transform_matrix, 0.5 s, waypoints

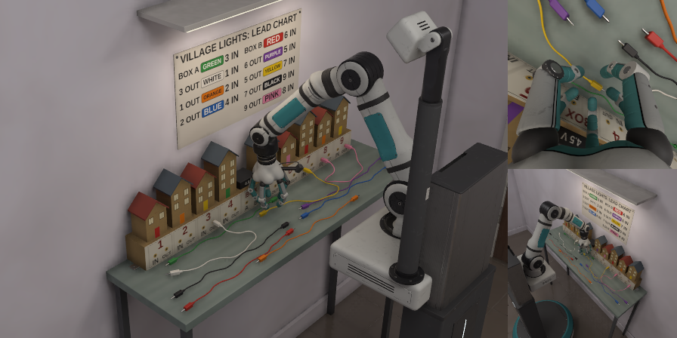R 537 26 919, -4 -12 -99, 31 94 -12, 51, tips 0 -34 147, 32 -10 147, 19 27 146, -20 27 147, -32 -10 147. Base. Camera -800 1597 2229, 58 -64 -50, -74 -67 1
matrix: -0.950 0.309 -0.036 0.537 0.311 0.943 -0.118 0.026 -0.002 -0.123 -0.992 0.919; gripper: 0.051; thumb: 0.000 -0.034 0.147; index: 0.032 -0.010 0.147; middle: 0.019 0.027 0.146; ring: -0.020 0.027 0.147; little: -0.032 -0.010 0.147
base: 0.000 0.000 0.000

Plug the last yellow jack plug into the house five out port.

matrix: -0.963 0.269 -0.034 0.543 0.271 0.955 -0.121 0.022 0.000 -0.126 -0.992 0.889; gripper: 0.037; thumb: 0.000 -0.028 0.146; index: 0.025 -0.008 0.146; middle: 0.016 0.022 0.145; ring: -0.015 0.022 0.146; little: -0.025 -0.008 0.146
